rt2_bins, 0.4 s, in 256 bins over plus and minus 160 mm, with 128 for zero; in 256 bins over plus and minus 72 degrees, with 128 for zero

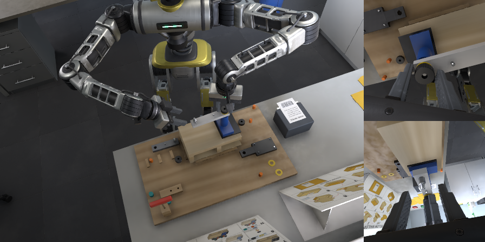R 432 28 267, -24 65 -72, -94 -35 0, 44. L 379 190 234, -1 0 -100, -15 -99 0, 36. Base. Camera 980 135 1109, -53 -10 -84, -3 99 -10

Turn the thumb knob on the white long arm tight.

0 120 156 91 129 128 127 152 128 128 128 128 128 212 171 128 128 128
